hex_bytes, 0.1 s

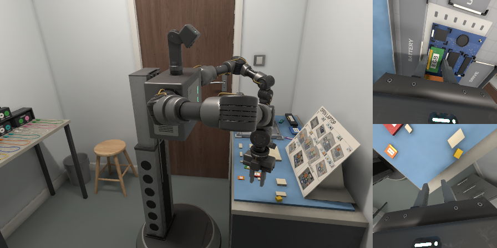R 260 605 777, 0 100 0, 80 0 -60, 31. L 490 662 1464, 0 100 0, -99 0 17, 35. Base. Camera 1509, -2 40 92, 100 4 0

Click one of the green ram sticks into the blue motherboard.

800800800800800800B778008008008008008009A0800800800
